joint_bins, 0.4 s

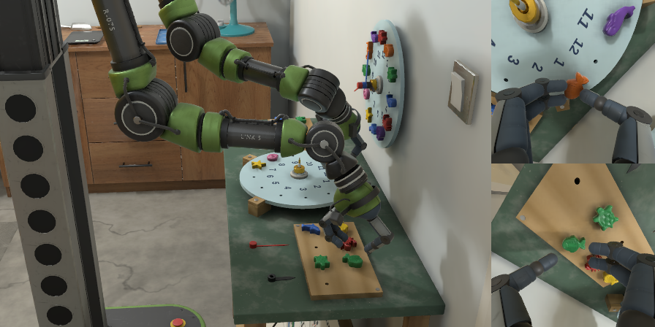R joints 13 6 83 -17 -51 -147, 555 -349 50, 4 6 -100, -78 62 0, 41, tips 0 -30 129, 12 29 131, -12 28 131. L joints -36 26 58 -43 -68 -105, 592 -52 76, 6 4 -100, 88 47 7, 17, tips 0 17 129, 12 -16 131, -12 -16 131. Torso joints 746. Base. Camera 277 -1315 728, 6 89 -44, 100 -7 -1

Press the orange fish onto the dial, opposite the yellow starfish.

128 128 128 128 128 128 82 128 128 128 128 128 128 128 128 128 127 131 120 127 132 131 3 128 128 128 128 128 128 128 128 128 128 128 128 128
